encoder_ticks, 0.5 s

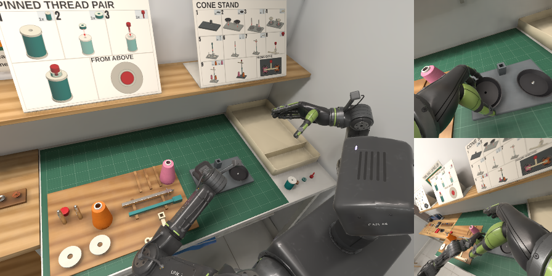R joints 32 51 22 138 90 -85 87, 357 -201 1183, 16 89 -42, 99 -17 0, 96, tips 15 -12 123, 21 106 124, 4 106 125, -13 107 122, -28 104 102. L joints 46 22 -61 113 24 -79 76, 465 -34 859, 0 -38 -92, -100 3 -2, 59, tips 15 5 125, 15 -93 126, 6 -45 63, -10 -42 56, -22 -41 51. Torso joints 380. Base. Camera 43 415 1681, 53 -48 -70, -56 -81 14
2417,2633,2303,3617,3074,1077,3033,96,15,-12,123,21,106,124,4,106,125,-13,107,122,-28,104,102,2572,2293,1354,3329,2324,1147,2912,59,15,5,125,15,-93,126,6,-45,63,-10,-42,56,-22,-41,51,380,0,0,2048

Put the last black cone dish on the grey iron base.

2417,2633,2303,3617,3074,1077,3033,96,15,-12,123,21,106,124,4,106,125,-13,107,122,-28,104,102,2573,2286,1346,3318,2316,1144,2908,43,15,-12,127,16,-75,127,6,-45,63,-10,-42,56,-21,-40,52,380,0,0,2048
